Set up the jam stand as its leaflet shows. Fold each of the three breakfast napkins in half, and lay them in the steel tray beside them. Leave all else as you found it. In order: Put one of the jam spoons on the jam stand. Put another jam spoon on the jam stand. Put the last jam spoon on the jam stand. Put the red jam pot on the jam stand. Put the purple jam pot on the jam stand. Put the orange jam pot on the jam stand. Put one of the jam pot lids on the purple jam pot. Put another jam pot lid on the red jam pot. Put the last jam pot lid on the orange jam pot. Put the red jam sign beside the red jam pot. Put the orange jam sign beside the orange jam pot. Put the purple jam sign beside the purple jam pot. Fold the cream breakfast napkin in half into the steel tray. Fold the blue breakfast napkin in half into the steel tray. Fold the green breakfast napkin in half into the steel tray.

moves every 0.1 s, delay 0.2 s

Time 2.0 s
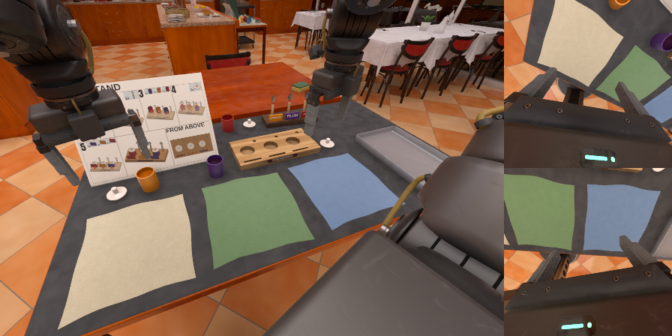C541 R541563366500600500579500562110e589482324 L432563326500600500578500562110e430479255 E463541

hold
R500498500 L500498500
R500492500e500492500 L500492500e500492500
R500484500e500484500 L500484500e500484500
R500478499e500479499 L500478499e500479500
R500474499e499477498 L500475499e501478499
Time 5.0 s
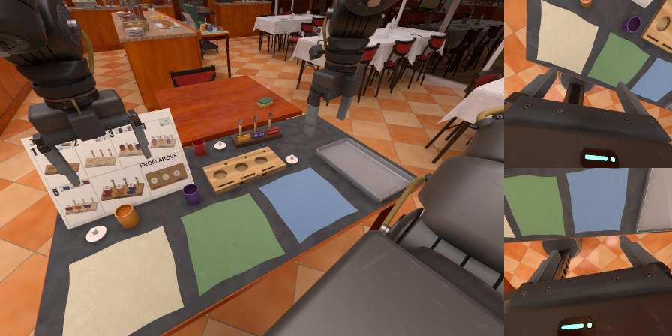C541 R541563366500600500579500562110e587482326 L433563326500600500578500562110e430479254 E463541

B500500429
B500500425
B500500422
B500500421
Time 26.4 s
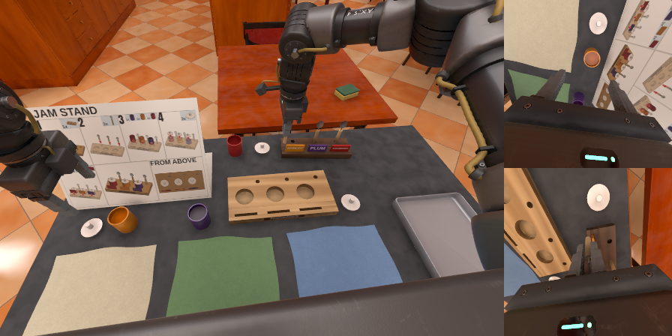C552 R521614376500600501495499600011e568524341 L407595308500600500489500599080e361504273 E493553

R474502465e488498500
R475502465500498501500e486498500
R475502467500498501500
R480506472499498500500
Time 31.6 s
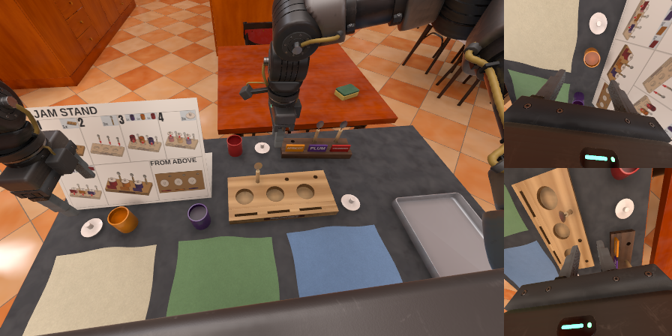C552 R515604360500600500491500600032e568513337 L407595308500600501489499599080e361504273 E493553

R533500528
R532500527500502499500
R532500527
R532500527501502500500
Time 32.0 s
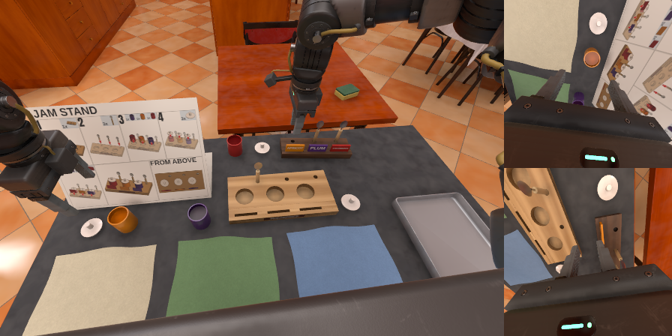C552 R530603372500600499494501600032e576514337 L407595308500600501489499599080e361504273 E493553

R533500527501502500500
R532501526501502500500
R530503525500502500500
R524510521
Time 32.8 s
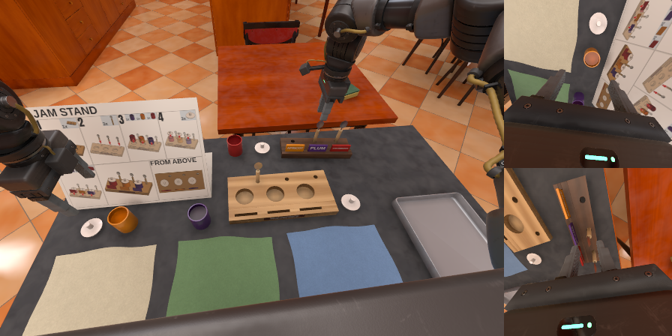C552 R553610393500600499498501600032e579521339 L407595308500600501489499599080e361504273 E493553

R500531500e503525505
R499526500e504525504
R500522500
R501517500
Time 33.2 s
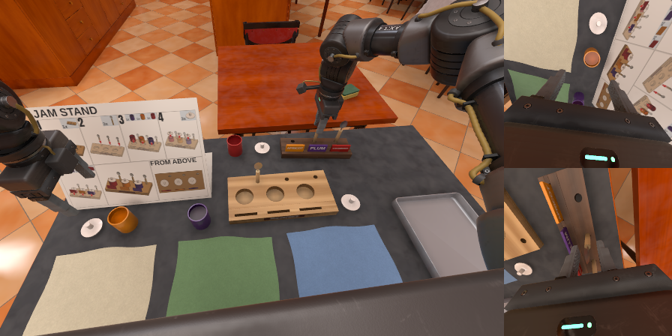C552 R553625393500600500499500600032e580532341 L407595308500600501489499599080e361504273 E493553

R500512500
R500506499
hold
hold
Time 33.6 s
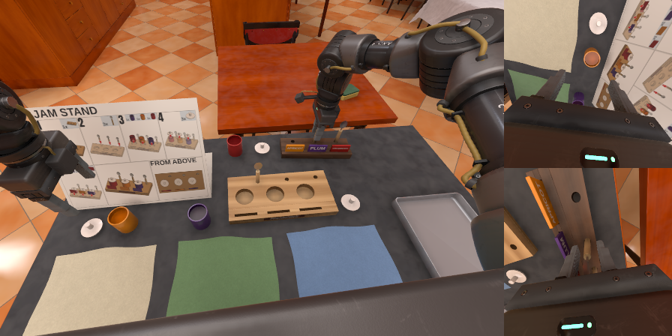C552 R554632393501600500499500600032e580538342 L407595308500600501489499599080e361504273 E493553

hold
R500500500500500501496
hold
R500500500500500500500
R500500500500500500496
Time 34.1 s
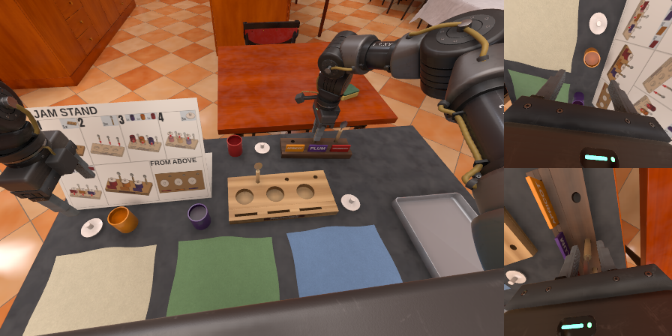C552 R554632393500600500499500600029e580538342 L407595308500600501489499599080e361504273 E493553

hold
R500500500500500500496
hold
R500499500500500500496
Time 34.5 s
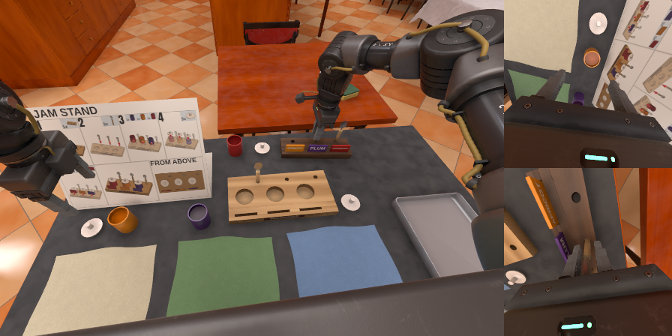C552 R554632393500600500499500600020e581539342 L407595308500600501489499599080e361504273 E493553

hold
R500500500500500500496
hold
R500500499500500500497
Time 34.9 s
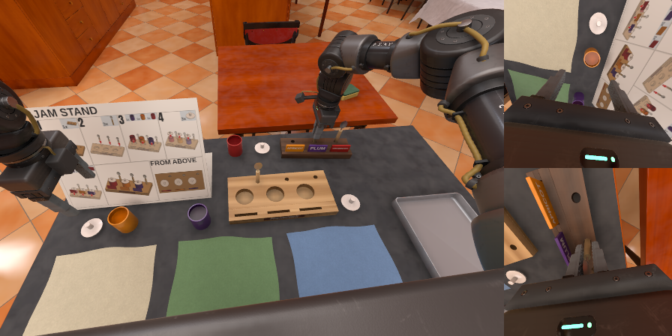C552 R554631393500600500499500600012e580538342 L407595308500600501489499599080e361504273 E493553

hold
R500500500500500500497
hold
hold
R500493500
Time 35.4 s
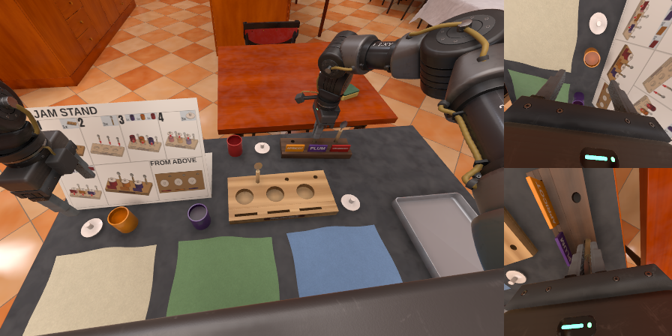C552 R553632393500600500499500600011e580539342 L407595308500600501489499599080e361504273 E493553

R500485500
R500476500
R500471499
R497470496
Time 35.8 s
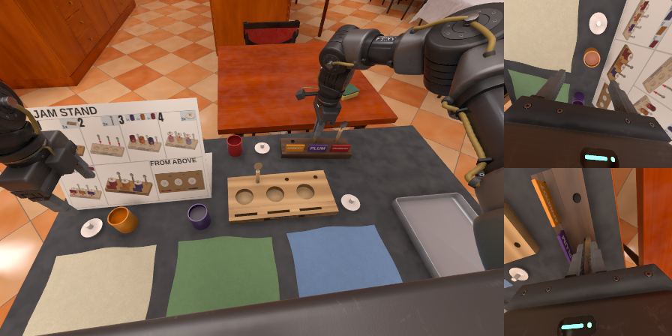C552 R553626393500600500499500600011e581535341 L407595308500600500489500599080e361504273 E493553

R493473490500499500500
R487482481
R481493472500498500500
R478499467499497500500e507492496
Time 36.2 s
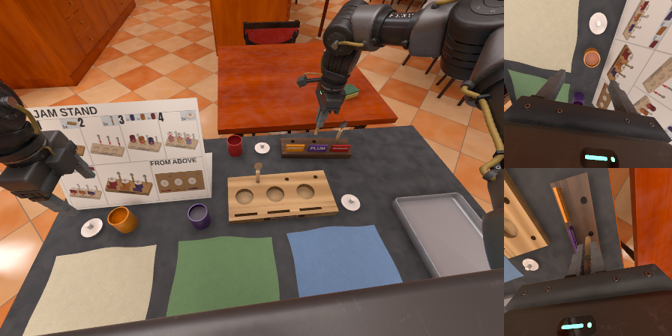C552 R551615390500600501498499600011e582529340 L407595308500600500489500599080e361504273 E493553

R476501466499498500500
R476502466500498500500
R476502465500497500500
R476502465499497500500
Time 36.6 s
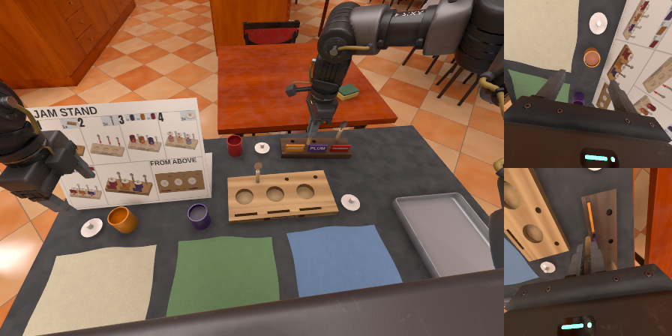C552 R540615374500600501494499600011e586525338 L407595308500600500489500599080e361504273 E493553

R476502466499498500500
R476502466499498500500
R477503467499498500500
R482507475
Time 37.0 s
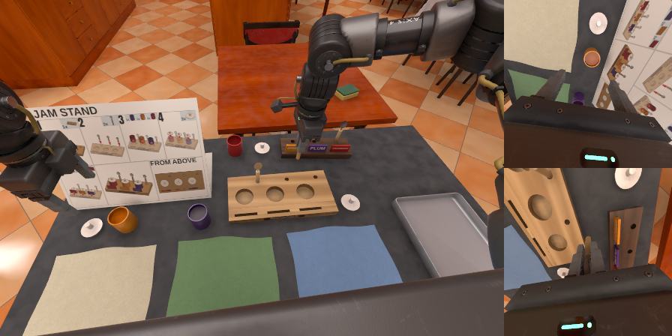C552 R531615360500600501491499600011e585525339 L407595308500600500489500599080e361504273 E493553

R489512483500499501500e492505503
R494517491
R498518497499499500500
R500516499
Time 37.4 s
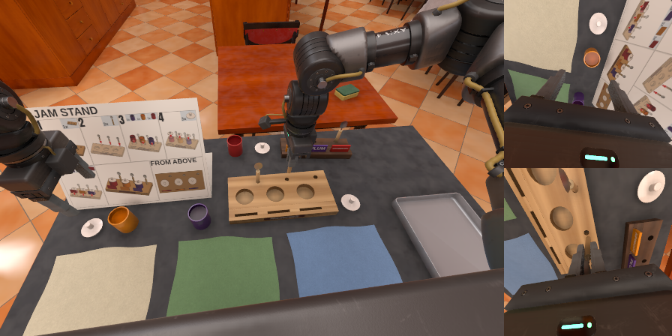C552 R525620350500600501489499599011e581527340 L407595308500600501489499599080e361504273 E493553

R500512500
R500506500
hold
hold
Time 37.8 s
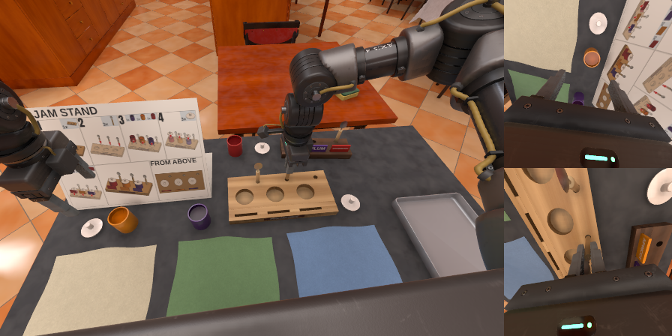C552 R524626350500600500488501599011e579532341 L407595308500600500489500599080e361504273 E493553

hold
R500503500
R500506500
R500507500
R500507500
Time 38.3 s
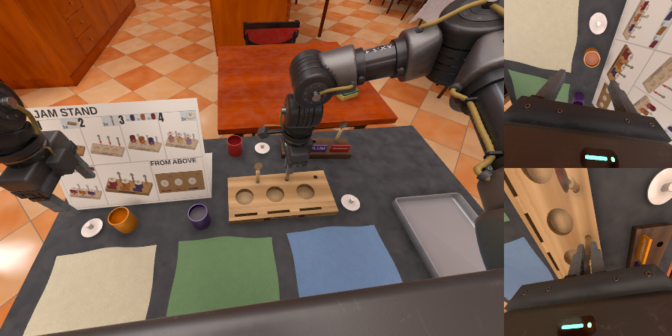C552 R524627350500600500488500599011e579532341 L407595308500600501489499599080e361504273 E493553

R500507500
R500507500
R500506500
R500506500
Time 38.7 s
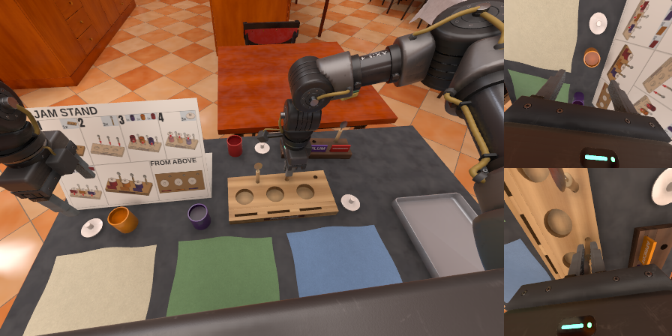C552 R524630350500600500488500599011e579535342 L407595308500600501489499599080e361504273 E493553

hold
hold
R500501500500500500521
hold
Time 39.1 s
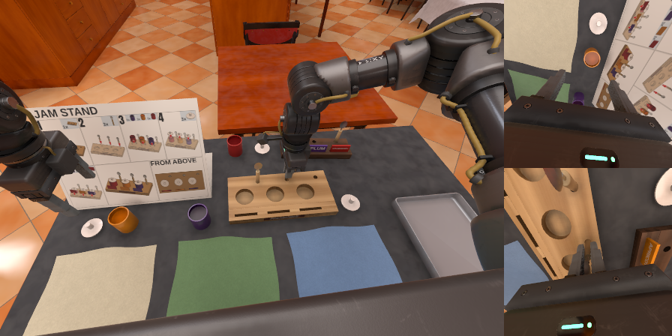C552 R524632350500600500488500599011e578536342 L407595308500600501489499599080e361504273 E493553

hold
hold
hold
hold
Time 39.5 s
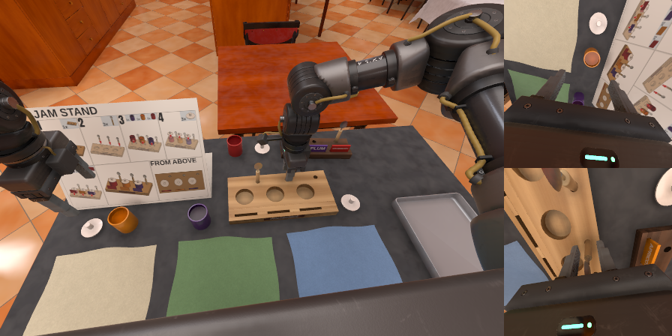C552 R524632350500600500488500599032e578536342 L407595308500600500489500599080e361504273 E493553

R501492500
R501484500
R500476499
R500470499e502477495
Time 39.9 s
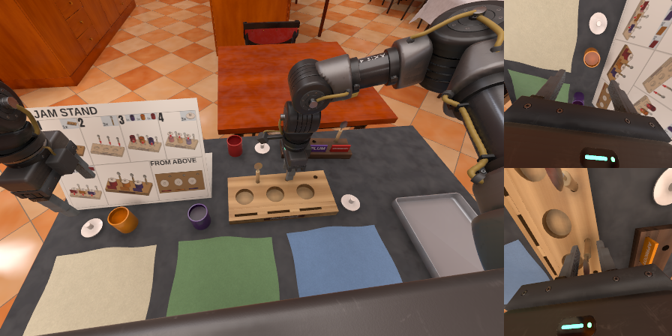C552 R524630350500600500488500599032e579536342 L407595308500600500489500599080e361504273 E493553

R500463500e502471493
R500460500e501462489
R504463503e503464488
R510469508e508475489
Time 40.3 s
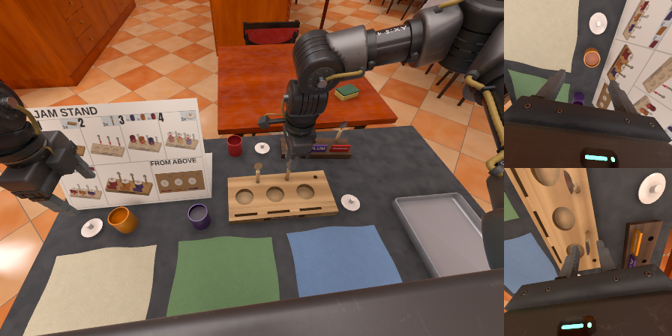C552 R524615350500600500488500599032e580526340 L407595308500600500489500599080e361504273 E493553

R519481516500501500500
R527492523500502500500
R532497527500502500500
R533500528500502500500
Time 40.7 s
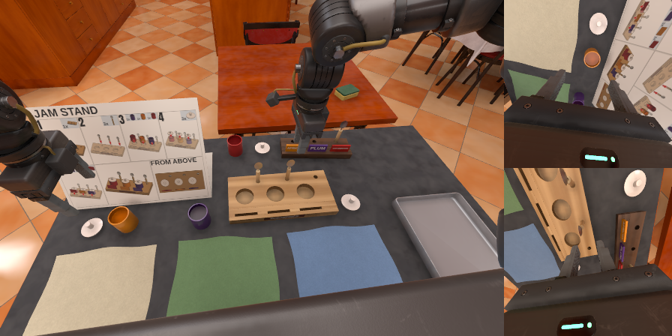C552 R530604355500600500489500599032e584514335 L407595308500600501489499599080e362504273 E493553

R533500528500502500500
R533500528500502500500
R533500528500502499500e508500497
R533500528501502499500e505500498
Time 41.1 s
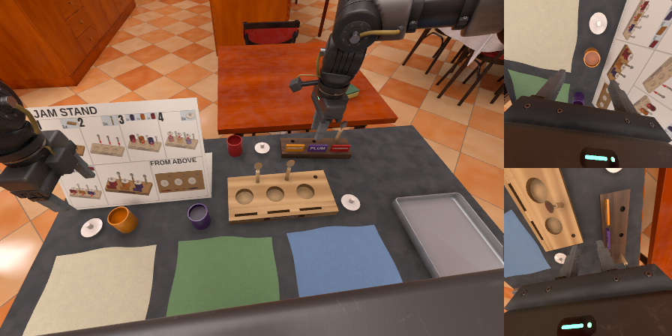C552 R545603368499600499492501600032e592516333 L407595308500600501489499599080e361504273 E493553

R532500528501502500500e504502499
R533500528501502500500
R533500528500502500500
R532502527500502499500
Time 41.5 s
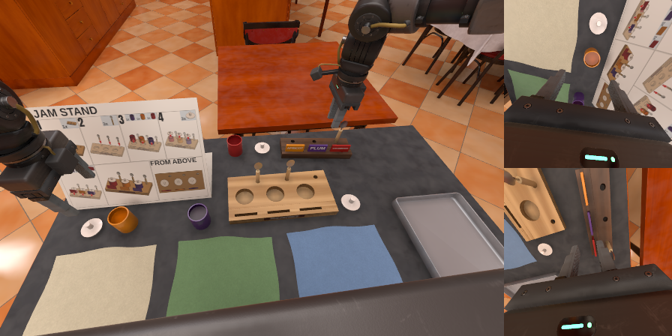C552 R559604380499600500495500600032e594517333 L407595308500600501489499599080e361504273 E493553

R527509523501502499500
R520517518
R511528510
R504535504
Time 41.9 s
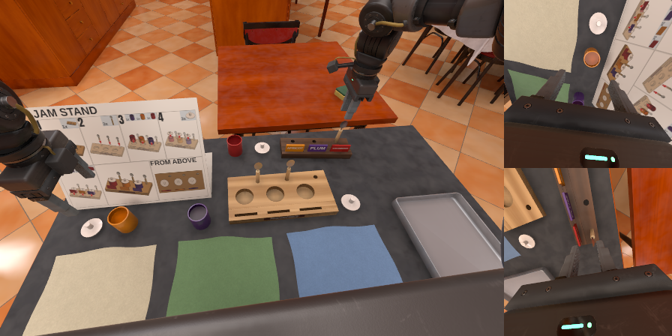C552 R572606392500600500498500600032e593520335 L407595308500600501489499599080e361504273 E493553

R501536501
R500533500
R500528500
R500523500
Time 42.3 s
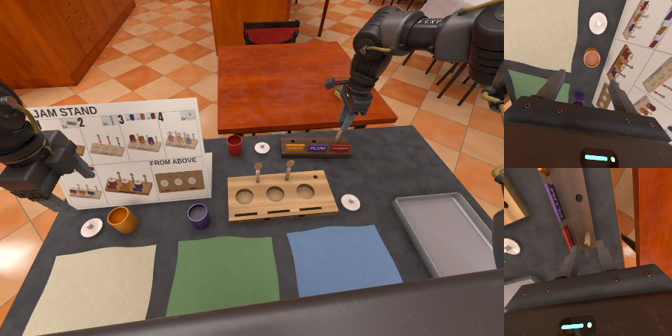C552 R573621393500600500498500600032e592529337 L407595308500600501489499599080e361504273 E493553

R500517499
R500512499
R500506500
hold
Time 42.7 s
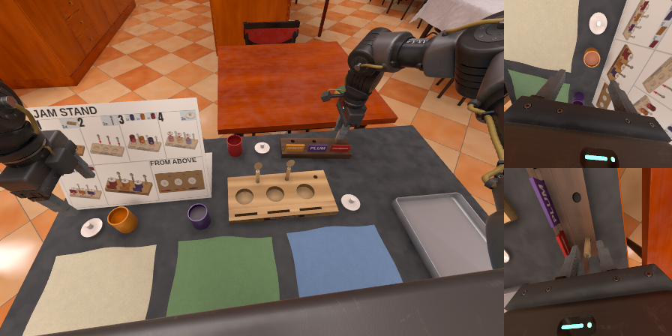C552 R574630393500600500498500600032e592536339 L407595308500600501489499599080e361504273 E493553

hold
hold
R500500500500501500496
hold
R500500500500500500496
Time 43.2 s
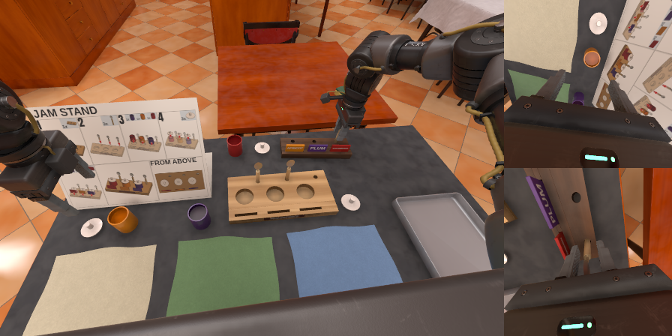C552 R574631393500600500498500600032e592537339 L407595308500600501489499599080e361504273 E493553

hold
R500500499500500500496
hold
R500499500500500500496
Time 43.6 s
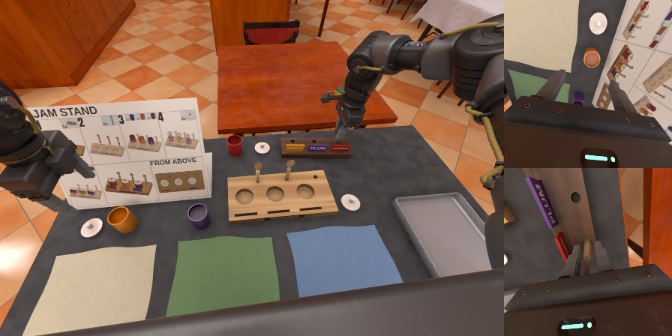C552 R574631393500600500499500600021e592537339 L407595308500600501489499599080e361504273 E493553

hold
R500500500500500500496
hold
R500500500500500500497
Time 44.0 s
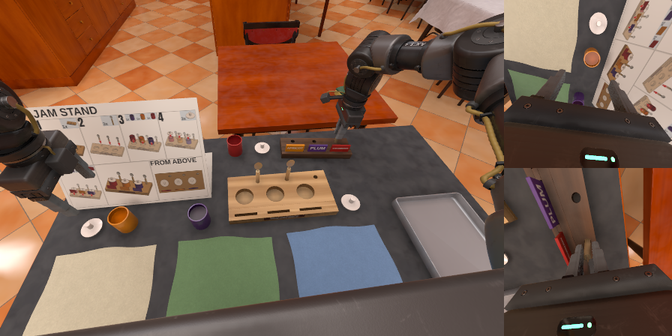C552 R573631393500600500499500600013e592537339 L407595308500600501489499599080e361504273 E493553

hold
R500500500500500500497
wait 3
R500492500
R500484500
